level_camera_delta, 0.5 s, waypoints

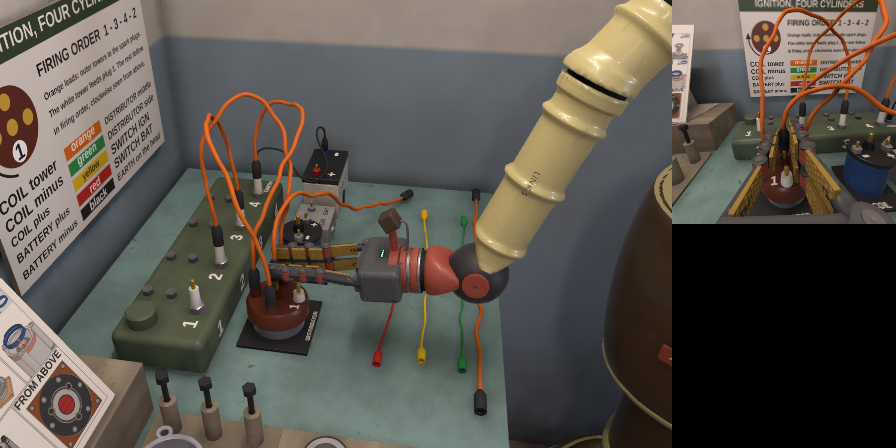R -79 551 720, -96 13 24, 24 -1 97, 16. Base. Camera 1471, 0 55 83, 100 0 0

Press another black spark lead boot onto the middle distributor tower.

R501513500502500501494 B500500500
